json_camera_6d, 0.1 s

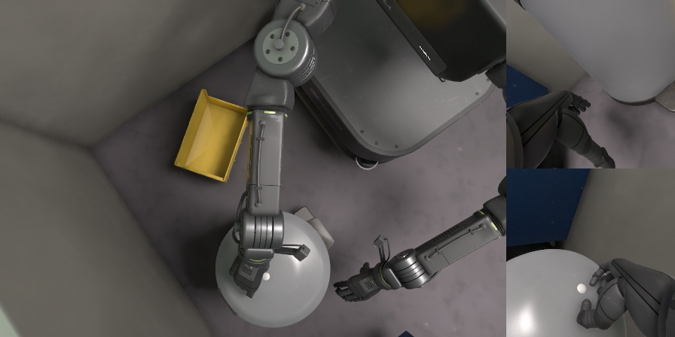R 15 217 819, 20 15 97, -46 89 -4, 14, tips 14 21 91, 16 58 92, 5 37 62, -8 35 53, -18 32 49. L 264 288 1046, 0 10 100, 81 -58 6, 81, tips 13 10 103, 18 -89 104, 3 -90 105, -11 -90 102, -24 -88 86. Camera 1225, 0 -10 -99
{"right": {"position": [0.015, 0.217, 0.819], "rotation": [0.865, 0.438, -0.245, -0.460, 0.887, -0.039], "gripper": 0.014, "thumb": [0.014, 0.021, 0.091], "index": [0.016, 0.058, 0.092], "middle": [0.005, 0.037, 0.062], "ring": [-0.008, 0.035, 0.053], "little": [-0.018, 0.032, 0.049]}, "left": {"position": [0.264, 0.288, 1.046], "rotation": [-0.582, -0.809, 0.079, 0.813, -0.579, 0.059], "gripper": 0.081, "thumb": [0.013, 0.010, 0.103], "index": [0.018, -0.089, 0.104], "middle": [0.003, -0.090, 0.105], "ring": [-0.011, -0.090, 0.102], "little": [-0.024, -0.088, 0.086]}}

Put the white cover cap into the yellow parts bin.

{"right": {"position": [0.024, 0.223, 0.816], "rotation": [0.865, 0.437, -0.245, -0.460, 0.887, -0.039], "gripper": 0.017, "thumb": [0.014, 0.019, 0.090], "index": [0.015, 0.060, 0.091], "middle": [0.005, 0.037, 0.062], "ring": [-0.008, 0.035, 0.054], "little": [-0.018, 0.033, 0.050]}, "left": {"position": [0.264, 0.287, 1.046], "rotation": [-0.582, -0.809, 0.080, 0.813, -0.579, 0.060], "gripper": 0.081, "thumb": [0.013, 0.010, 0.103], "index": [0.018, -0.089, 0.104], "middle": [0.003, -0.090, 0.105], "ring": [-0.011, -0.090, 0.102], "little": [-0.024, -0.088, 0.086]}}
